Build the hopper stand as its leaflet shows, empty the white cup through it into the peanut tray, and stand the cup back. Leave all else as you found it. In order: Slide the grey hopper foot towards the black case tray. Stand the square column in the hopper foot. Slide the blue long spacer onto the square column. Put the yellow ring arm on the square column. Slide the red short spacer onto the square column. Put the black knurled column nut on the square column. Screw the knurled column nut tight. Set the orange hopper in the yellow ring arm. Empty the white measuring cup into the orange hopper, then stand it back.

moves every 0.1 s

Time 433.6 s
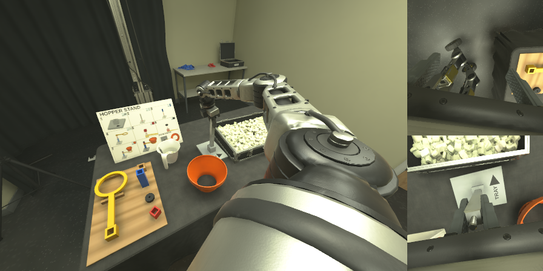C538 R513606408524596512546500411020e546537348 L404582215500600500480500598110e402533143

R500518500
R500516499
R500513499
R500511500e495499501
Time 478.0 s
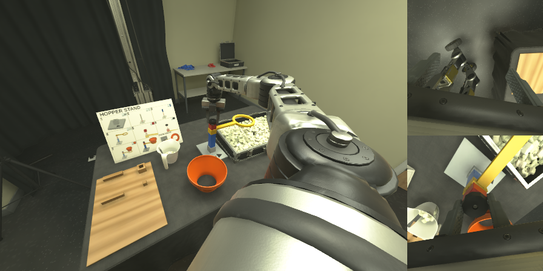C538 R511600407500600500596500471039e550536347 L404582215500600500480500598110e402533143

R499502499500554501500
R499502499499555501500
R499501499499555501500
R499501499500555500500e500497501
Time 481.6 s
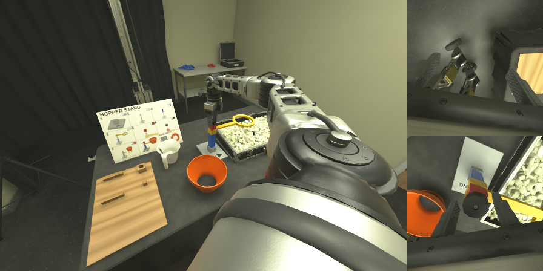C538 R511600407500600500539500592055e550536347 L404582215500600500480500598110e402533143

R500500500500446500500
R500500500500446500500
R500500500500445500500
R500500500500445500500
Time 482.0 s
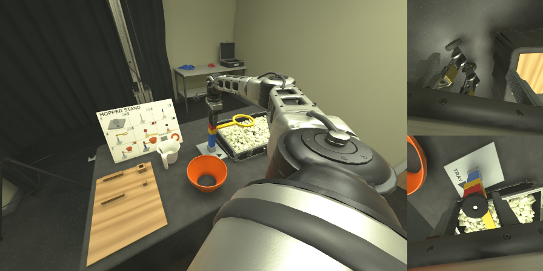C538 R511600407500600500461500592055e550537347 L404582215500600500480500598110e402533143

R500500500500445500500
R500500500500445500500e500497501
R500500500500446500500
R500500500500446500500
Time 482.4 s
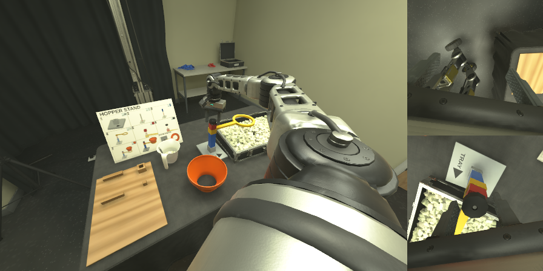C538 R511600407499600500406499535055e550536347 L404582215500600500480500598110e402533143

R500500500500445500500
R500500500500449500500
R500500500500468500500
R500500500500488500500
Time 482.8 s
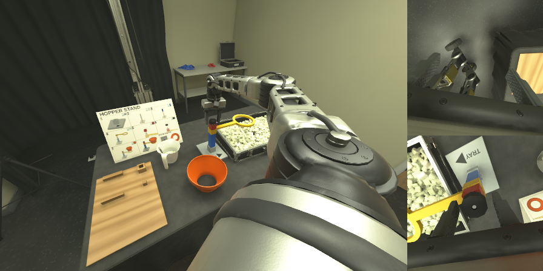C538 R511600407500600500405500469055e550536347 L404582215500600500480500598110e402533143

R500500500
R500500500500500500478
hold
hold
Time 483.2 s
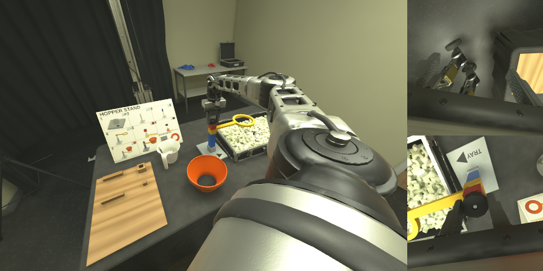C538 R511600407500600500406500467039e550536347 L404582215500600500480500598110e402533143

hold
R499500500500504500500
R499500500500522500500
R499500500500542500500
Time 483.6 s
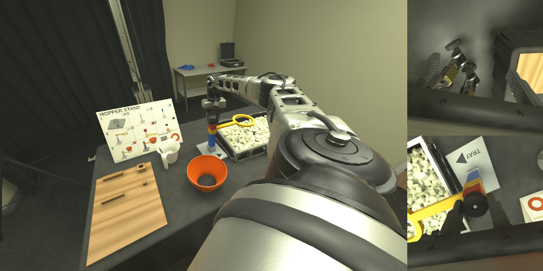C538 R511600407500600500402500480039e550536347 L404582215500600500480500598110e402533143

R499500500500553500500
R499500500500555500500
R499500500500555500500
R499500500500554500500e500497500
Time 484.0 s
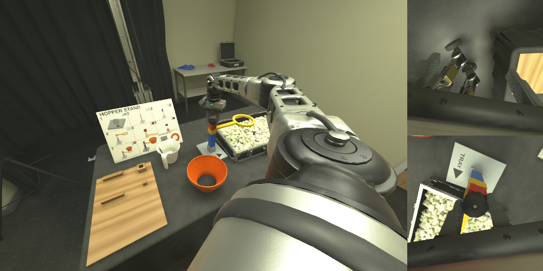C538 R511600407500600500417500556039e550537347 L404582215500600500480500598110e402533143

R499500500500554500500
R499500500499555500500
R499500499500555500500
R499500499500555500500
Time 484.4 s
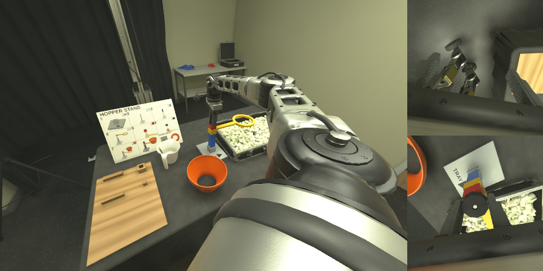C538 R511600407500600500482500598039e550537347 L404582215500600500480500598110e402533143

R499500500499555500500
R499500500500555500500
R499500500500555500500
R499500500500554501500e500497501
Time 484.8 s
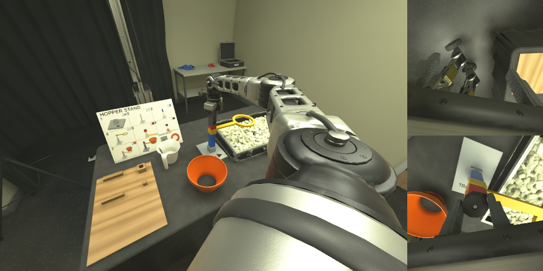C538 R511600407500600500559500581039e550537347 L404582215500600500480500598110e402533143

R499500500500554500500
R499500500500555500500
R499500500500555500500
R499500500500555500500
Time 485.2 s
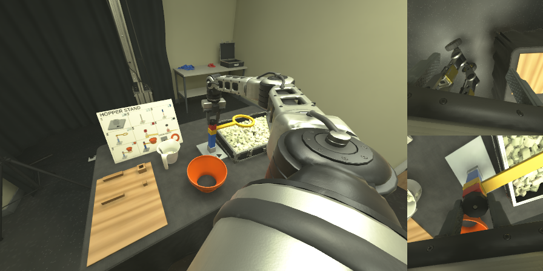C538 R511601407500600500599500513039e550537347 L404582215500600500480500598110e402533143

R499499500500555500500
R499499500500554500500
R499499500500554500500
R499499500500555500500
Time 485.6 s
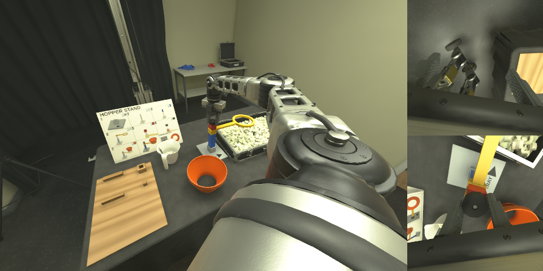C538 R511601407500600500578500438039e550537347 L404582215500600500480500598110e402533143

R499499500500555500500e501496500
R499499500500555500500
R499499500500555500500
R499499500500555500500
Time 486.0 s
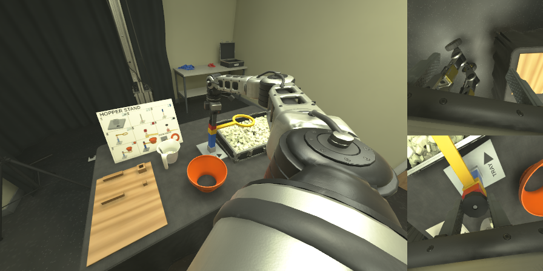C538 R511601407500600500509500400039e550536347 L404582215500600500480500598110e402533143

R499499500500555500500
R499499500500551500500
R499499500500532500500
R499499500500512500500
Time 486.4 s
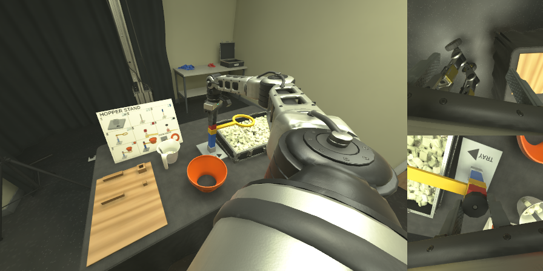C538 R511601407500600500445500417039e550536347 L404582215500600500480500598110e402533143

hold
hold
R499499500500499500516
hold
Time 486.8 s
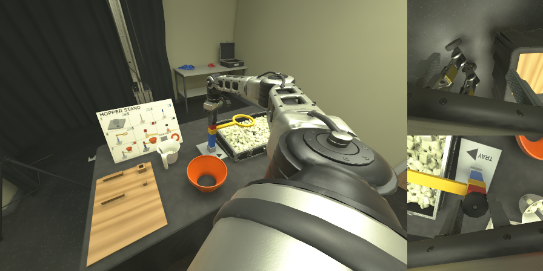C538 R511601407500600500443500418047e550536347 L404582215500600500480500598110e402533143

hold
hold
R501500500500496500500
R501500500500478500500
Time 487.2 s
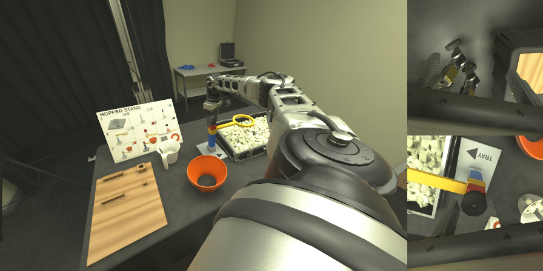C538 R510600407500600500445500416055e550536347 L404582215500600500480500598110e402533143

R501500499500458500500
R501500500500447500500
R500500500500445500500
R500500500500445500500e500497501
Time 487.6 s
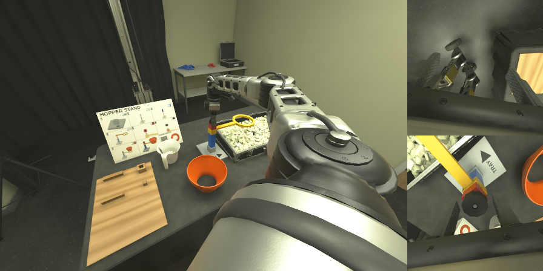C538 R511600407500600500512500401055e550537347 L404582215500600500480500598110e402533143

R499500500500445500500
R499500500500446500500
R500501500500446500500
R501500500500445500500
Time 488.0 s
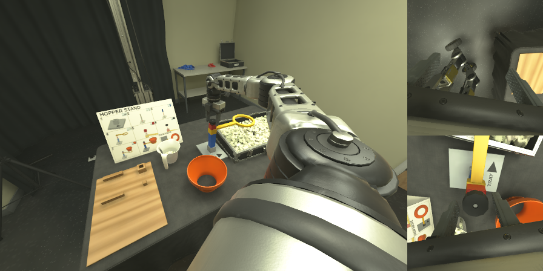C538 R510600407500600500580500440055e550536347 L404582215500600500480500598110e402533143

R501500500500445500500
R500500500500445500500
R500500500500445501500
R500500500500445501500
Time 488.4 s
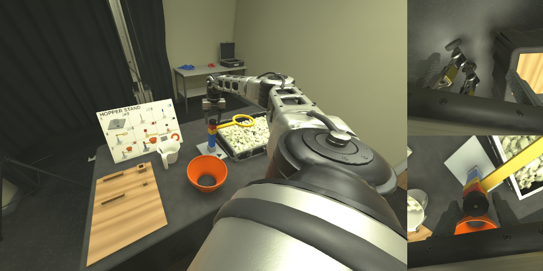C538 R511600407500600500599500517055e550537347 L404582215500600500480500598110e402533143

R500500500500446500500
R500500500501446500500
R500500500500445500500e501496500
R500500500500445500500
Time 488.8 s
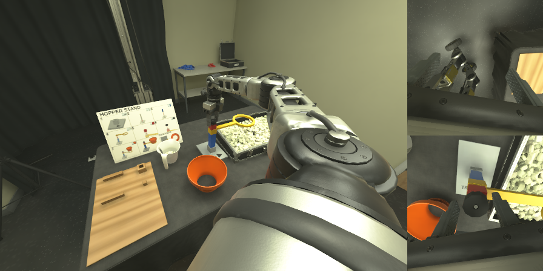C538 R511600406500600500556500583055e550536347 L404582215500600500480500598110e402533143

R499499500500445500500
R500500500500445500500
R501500500500446500500
R500500500500446500500
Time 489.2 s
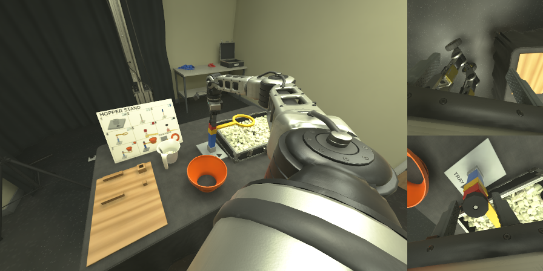C538 R511600406500600500479500598055e550536347 L404582215500600500480500598110e402533143

R500500500500445500500
R500500500500445500500
R500500500500446500500
R500500500500445500500
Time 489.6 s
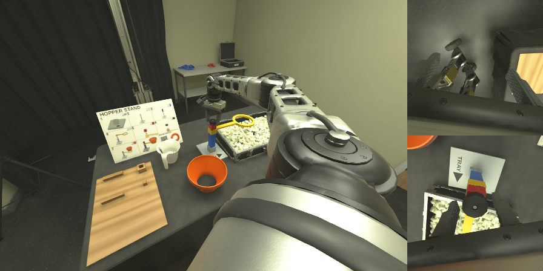C538 R511600406500600500415500553055e550537347 L404582215500600500480500598110e402533143

R500501500500445500500
R500500500500445500500
R500500501500449500500e500496500
R500500500500468500500
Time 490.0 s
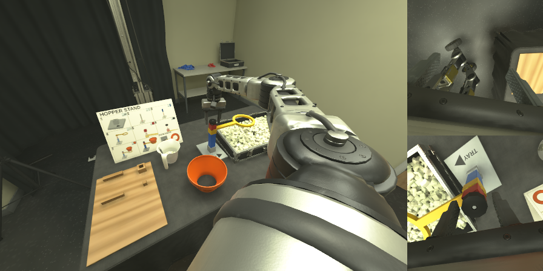C538 R511600407500600500403500477055e550537347 L404582215500600500480500598110e402533143

R500499500500488500500
R500500500
R500500500500501500478
hold
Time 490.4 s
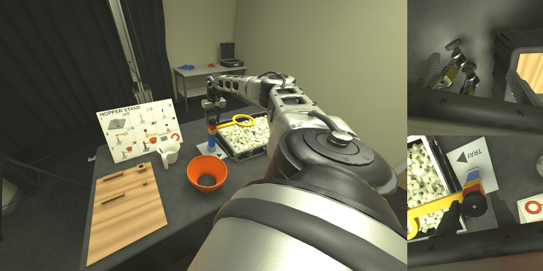C538 R511600407500600500406500467040e550536347 L404582215500600500480500598110e402533143

hold
hold
R499500500500503500500
R499500500500522500500
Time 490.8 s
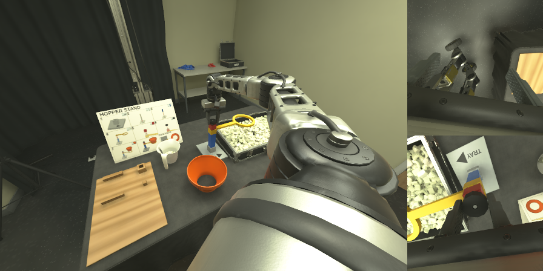C538 R511600407500600500404500472039e550536347 L404582215500600500480500598110e402533143

R499500500500543500500
R499500500500553500500
R499500500500554500500
R499500500500554500500
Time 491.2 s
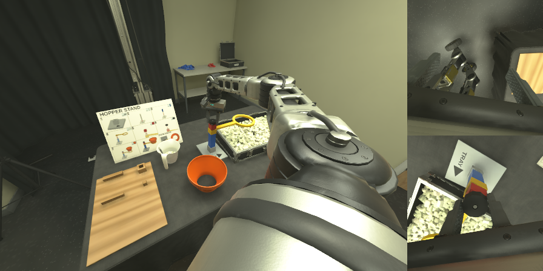C538 R511600407500600500411500546039e550536347 L404582215500600500480500598110e402533143

R499500500500555500500
R499500500500555500500
R499500500500555500500
R499500500500555500500
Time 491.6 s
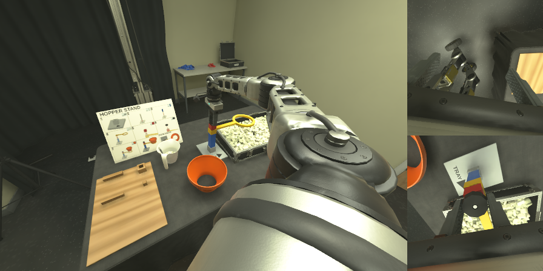C538 R511600407500600500472500596039e550537347 L404582215500600500480500598110e402533143

R499500500500555500500
R499500500500555500500e500496500
R499500500500555501500
R499500500500555501500
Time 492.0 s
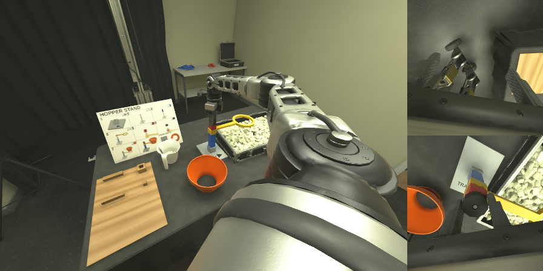C538 R511601407500600500551500586039e550536347 L404582215500600500480500598110e402533143

R499500500500555500500
R499500500500554500500
R499500500500554500500
R499500500500555500500
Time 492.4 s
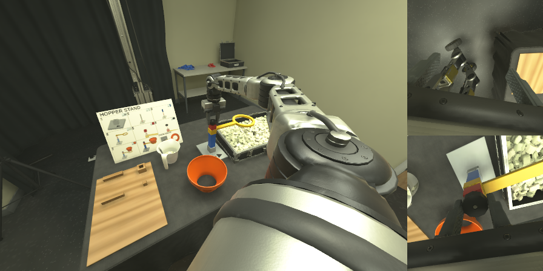C538 R511601407500600500597500524039e550536347 L404582215500600500480500598110e402533143

R499500500500555500500
R499500500500555501500
R499499500500555500500
R499499500500555500500e500496501
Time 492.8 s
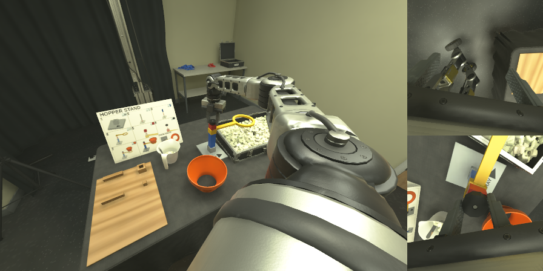C538 R511601407500600500584500446039e550537347 L404582215500600500480500598110e402533143

R499499500500555501500
R499499500500555500500
R499499500500555500500
R499499500500555500500
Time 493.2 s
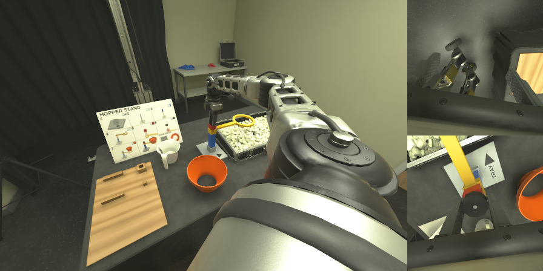C538 R511600407500600500519500402039e550536347 L404582215500600500480500598110e402533143

R499499500500555500500
R499499500500555500500
R499499500500551500500
R499499500500532500500
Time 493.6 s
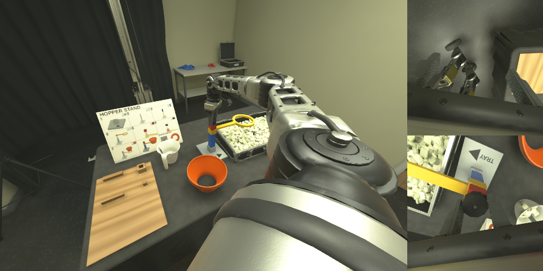C538 R511601407500600500447500415039e550536347 L404582215500600500480500598110e402533143

R499499500500512500500
hold
hold
R499499500500499500516
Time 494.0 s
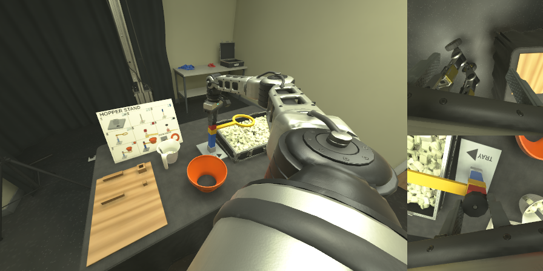C538 R511601407500600500443500418040e550536347 L404582215500600500480500598110e402533143

hold
hold
R501500500500500500500
R501500500500497500500
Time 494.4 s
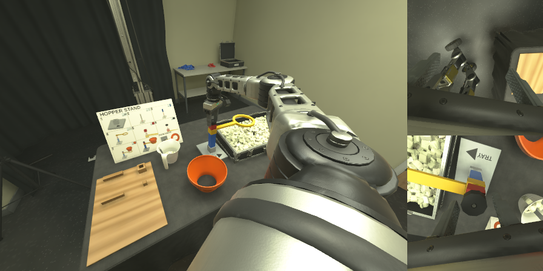C538 R510600407500600500443500418055e549536347 L404582215500600500480500598110e402533143

R501500500500479500500
R501500500500460500500
R501500500500451500500
R500501500500449500500e501497500
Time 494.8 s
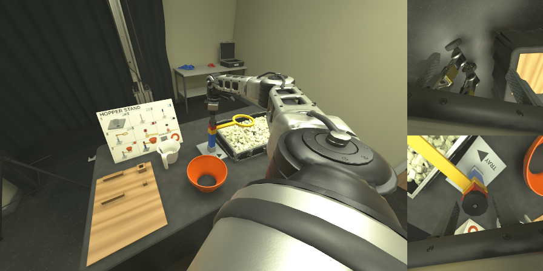C538 R511600407500600500497500400055e550536347 L404582215500600500480500598110e402533143

R500501500500449500500
R499500500500449500500
R500500500500449500500
R500500500500449501500
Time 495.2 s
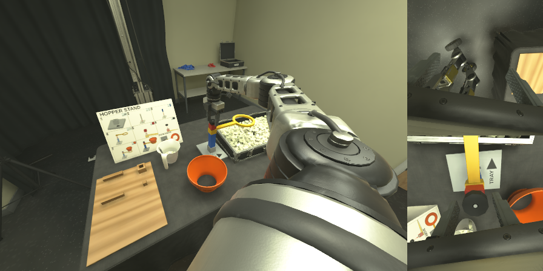C538 R511600407500600500567500425055e550536347 L404582215500600500480500598110e402533143

R500500500500449500500
R500500500500449500500
R500500500500449500500
R500500500500449500500
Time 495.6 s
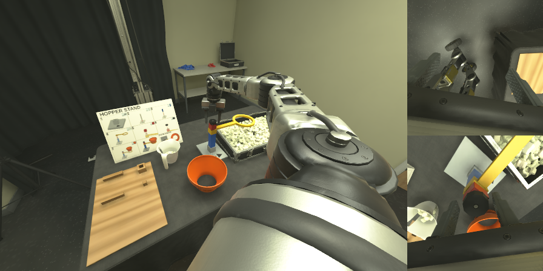C538 R511600407500600500600500491055e550536347 L404582215500600500480500598110e402533143

R500500500500449500500
R500500500500449500500
R500500500500449501500e501496501
R500500500500449501500
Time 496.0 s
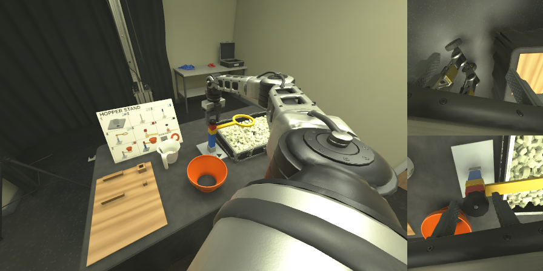C538 R511600407500600500579500562055e550536347 L404582215500600500480500598110e402533143

R500499500500449500500
R500500500500449500500
R500500500500449500500
R501500500500452500500
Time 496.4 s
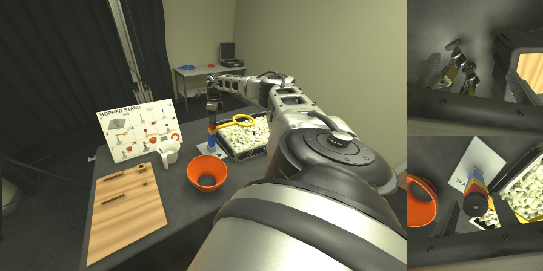C538 R511600407500600500516500599055e550536347 L404582215500600500480500598110e402533143

R500500500500470500500
R500500500500489500500
hold
R500500500500500500460
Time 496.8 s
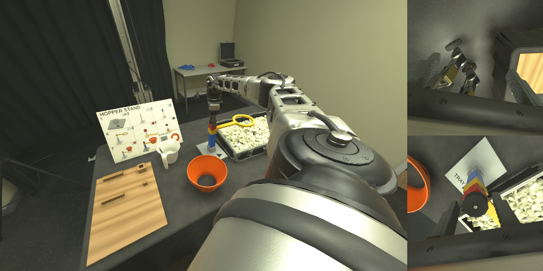C538 R511600407500600500497500600055e550536347 L404582215500600500480500598110e402533143

R500500500500501500460
R500500500500501500460
R500500500500500500490
R500500500500503500490
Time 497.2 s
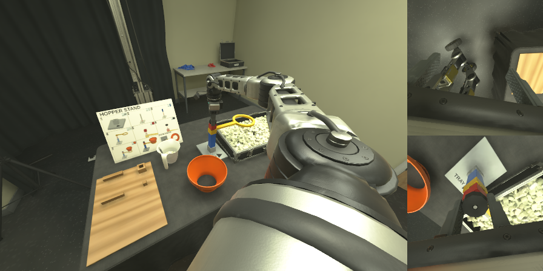C538 R511600407500600500498500600039e550536347 L404582215500600500480500598110e402533143

R500500500500521500490
R500500500500539500500
R500500500500548500500
R500500499500550500500
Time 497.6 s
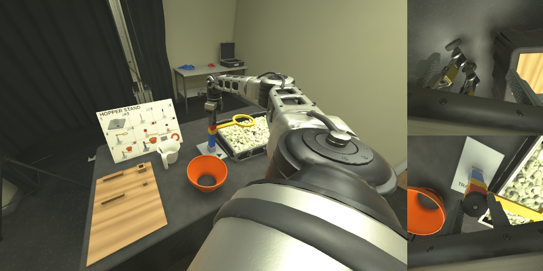C538 R511600407500600500552500585039e550536347 L404582215500600500480500598110e402533143

R500500499500551500500
R500500499500550500500
R500500499500550500500e501498500
R500500499500550500500
